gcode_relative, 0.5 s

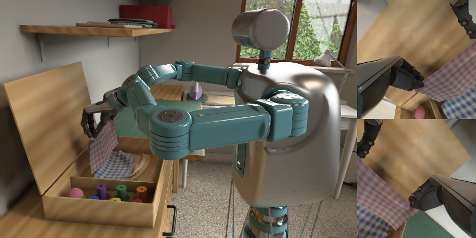R 646 -100 189, 25 -1 -97, 97 -1 25, 0, tips 13 37 125, 24 46 124, 9 50 126. L 648 84 188, 26 0 -97, -97 1 -26, 0, tips 16 -39 125, 25 -51 126, 8 -52 126. Base. Camera 333 896 532, 4 -95 -32, -100 -5 4

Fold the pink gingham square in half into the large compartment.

T1 G91 G1 X21.2 Y-0.2 Z-12.7 A0.1 B-0.4 C-0.1 S0.0
T2 G91 G1 X21.3 Y-0.2 Z-12.3
